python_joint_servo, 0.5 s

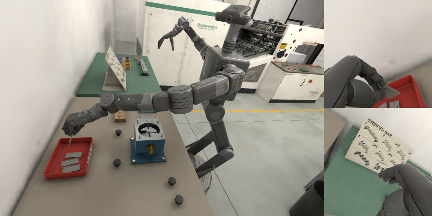R joints 122 91 -84 125 -89 91 -146, 333 -385 365, 0 0 -100, 100 0 0, 96, tips 15 -12 123, 21 106 124, 4 106 125, -13 107 122, -28 104 102. L joints 82 39 -102 52 36 -36 75, 721 428 119, 33 15 -93, -85 -38 -36, 0, tips 15 -40 125, 24 -54 126, 7 -55 126, -10 -43 56, -22 -42 51. Torso joints 391. Base. Camera 373 945 641, -5 -84 -54, -99 -2 13
right.servo_j([2.128, 1.592, -1.468, 2.182, -1.561, 1.583, -2.553])
right.gripper.move(0.096)
right.move_thumb(0.015, -0.012, 0.123)
right.move_index(0.021, 0.106, 0.124)
right.move_middle(0.004, 0.106, 0.125)
right.move_ring(-0.013, 0.107, 0.122)
right.move_little(-0.028, 0.104, 0.102)
left.servo_j([1.429, 0.686, -1.774, 0.903, 0.634, -0.624, 1.302])
left.gripper.move(0.000)
left.move_thumb(0.015, -0.040, 0.125)
left.move_index(0.024, -0.054, 0.126)
left.move_middle(0.007, -0.055, 0.126)
left.move_ring(-0.010, -0.043, 0.056)
left.move_little(-0.022, -0.042, 0.051)
torso.move(0.391)
base.move(0.000, 0.000, 0.000)

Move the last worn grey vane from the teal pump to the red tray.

left.servo_j([1.389, 0.669, -1.764, 0.866, 0.599, -0.595, 1.329])
left.move_thumb(0.016, -0.050, 0.121)
left.move_index(0.023, -0.049, 0.124)
left.move_middle(0.006, -0.051, 0.124)
left.move_ring(-0.010, -0.044, 0.055)
left.move_little(-0.021, -0.042, 0.051)
